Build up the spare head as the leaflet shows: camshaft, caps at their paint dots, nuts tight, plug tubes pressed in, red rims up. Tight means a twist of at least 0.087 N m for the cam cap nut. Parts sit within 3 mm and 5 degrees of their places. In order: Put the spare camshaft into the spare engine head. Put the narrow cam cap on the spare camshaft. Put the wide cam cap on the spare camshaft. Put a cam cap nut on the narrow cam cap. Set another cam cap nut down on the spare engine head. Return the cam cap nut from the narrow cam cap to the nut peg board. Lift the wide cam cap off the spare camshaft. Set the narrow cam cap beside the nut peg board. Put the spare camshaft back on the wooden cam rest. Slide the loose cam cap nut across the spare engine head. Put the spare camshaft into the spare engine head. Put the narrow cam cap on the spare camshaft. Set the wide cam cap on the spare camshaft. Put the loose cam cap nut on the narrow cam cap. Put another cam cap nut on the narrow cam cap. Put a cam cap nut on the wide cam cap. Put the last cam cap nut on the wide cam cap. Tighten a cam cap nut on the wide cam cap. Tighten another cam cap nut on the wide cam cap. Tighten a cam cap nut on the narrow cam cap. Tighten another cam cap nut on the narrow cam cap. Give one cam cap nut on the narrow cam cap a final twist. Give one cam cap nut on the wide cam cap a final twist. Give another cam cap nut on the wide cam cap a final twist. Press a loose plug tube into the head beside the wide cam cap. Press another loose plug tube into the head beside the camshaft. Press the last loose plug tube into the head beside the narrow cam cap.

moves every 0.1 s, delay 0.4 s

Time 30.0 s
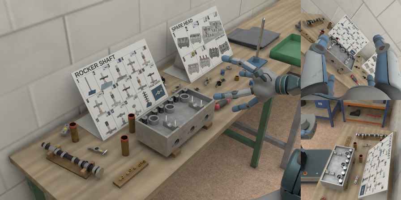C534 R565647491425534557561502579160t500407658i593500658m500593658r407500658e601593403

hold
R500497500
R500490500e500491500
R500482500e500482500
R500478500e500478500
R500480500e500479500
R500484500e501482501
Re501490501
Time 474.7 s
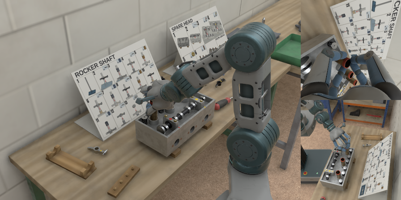C534 R499676511468564570544445571020t500471657i511500651m500510650r471500658e556583431

R500506499
R500507499
hold
hold
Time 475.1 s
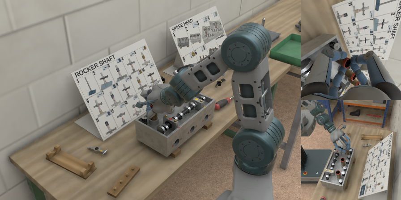C534 R499679511468564570544445571019t500471657i511500651m500510650r471500658e555585433

R500501500
R500498500500500500500
R500498500
R500498500
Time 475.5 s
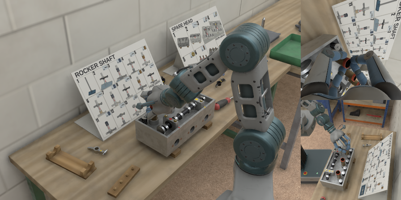C534 R499680510467563570544445571019t500471657i511500651m500510650r471500658e554585433

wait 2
Rt500507497i498500499m500498499r512500495
Rt500501500i499500500m500499500r501500500
Rt500498500i502500500m500502500r498500500
Rt500496500i504500500m500504500r496500500
Rt500493499i514500502m500515502r494500499
Rt500493500i517500504m500518505r494500499
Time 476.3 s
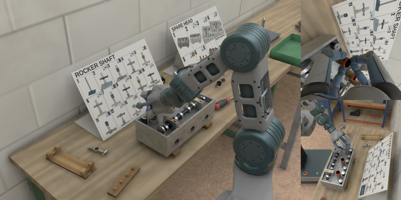C534 R499679510467563570544445571021t500470657i512500651m500510651r470500658e555585433

Rt500496500i516500505m500518505r497500499
Rt500501500i511500504m500512504
Ri507500502m500508502r501500500
hold
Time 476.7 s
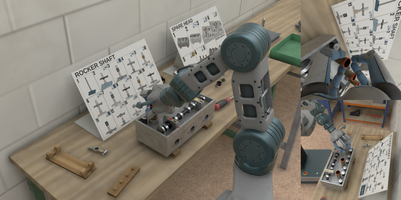C534 R499679511467563570544445571035t500464657i520500652m500518652r465500658e555585433

Ri503500501m500503501r501500500
hold
hold
R503493492
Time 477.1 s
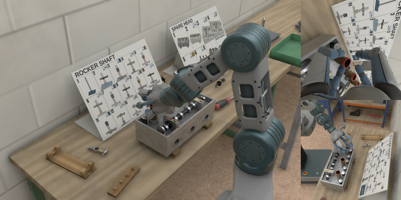C534 R499679510467563570544445571052t500464657i534500657m500535657r464500658e555585433

R507485484t500494500i507500500m500507500r494500500e523497484
R512476476t500482500i519500500m500519500r482500500e535497478
R516471471r482500500e543495475
R518467471t500488500e546495473
R518466473e546497475
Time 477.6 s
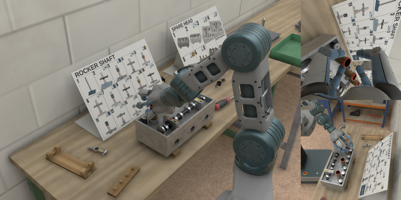C534 R500676507467563570544445571055t500463657i536500658m500537657r463500658e559584430

R518468477
R515472481
R511480486
R508486490
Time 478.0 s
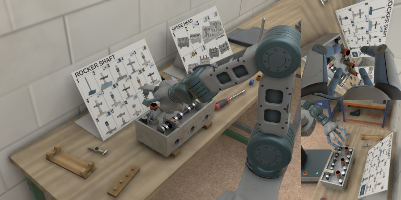C534 R507664497467563570544445571088t500446657i553500658m500553657r447500658e579582419

R504493495
hold
hold
hold
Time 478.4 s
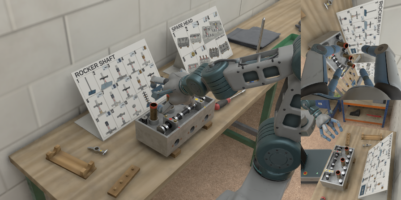C534 R513653489467563570544445571089t500446657i554500658m500554657r446500657e591583415

hold
hold
hold
R500499500
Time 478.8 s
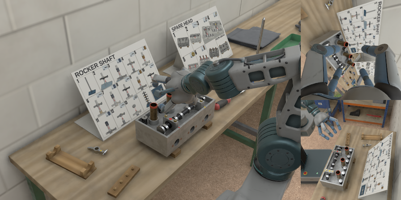C534 R513653488467563570544445571089t500446657i554500658m500554657r446500657e591583415

hold
hold
hold
hold
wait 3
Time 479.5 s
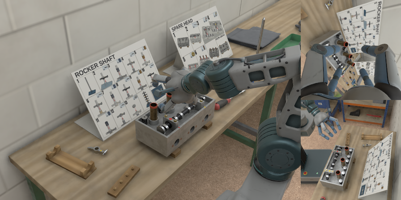C534 R513653488467563570544445571089t500446657i554500658m500554657r446500657e591583415

hold
hold
hold
hold
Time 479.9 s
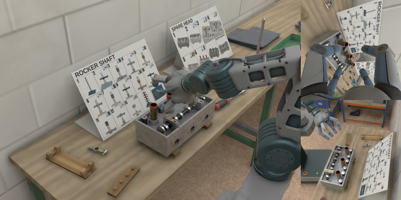C534 R513653488467563570544445571089t500446657i554500658m500554657r446500657e591583415

hold
hold
hold
hold
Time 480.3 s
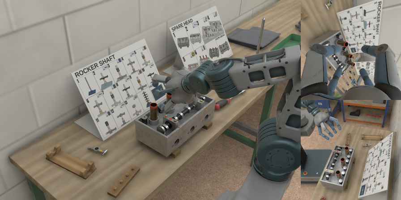C534 R513653488467563570544445571089t500446657i554500658m500554657r446500657e591583415

done
